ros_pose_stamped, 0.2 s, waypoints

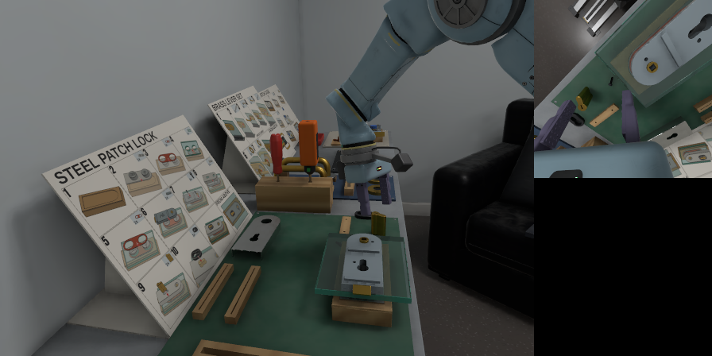R 565 -153 98, -22 9 -97, -2 99 10, 72. Base. Camera 231 416 403, 68 -65 -34, -71 -70 -8
pose: {position: {x: 0.5646, y: -0.1531, z: 0.0982}, orientation: {x: 0.014, y: -0.993, z: -0.049, w: 0.109}}
gripper: {position: 0.0718}
base: {forward: 0.0000, left: 0.0000, turn_left: 0.000}

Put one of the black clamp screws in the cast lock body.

pose: {position: {x: 0.5761, y: -0.1658, z: 0.0780}, orientation: {x: -0.141, y: -0.978, z: -0.050, w: 0.142}}
base: {forward: -0.0001, left: 0.0002, turn_left: 0.000}
